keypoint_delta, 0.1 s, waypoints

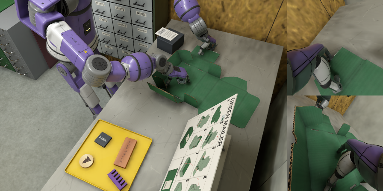R 132 904 817, 4 100 1, 98 -5 21, 79, tips 15 -20 118, 15 105 124, 6 44 74, -10 40 66. L 313 909 1042, -10 99 -7, -84 -12 -53, 32, tips 16 -15 107, 16 -80 108, 6 -44 74, -10 -40 66. Base. Camera 914, -4 77 63, 100 5 0

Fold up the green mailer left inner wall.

R498521499506496500476504493t502504502i502487504m500500499r500500500 L500491496503501502495500497t501500500i500502500m500500501r500500501 B500500500
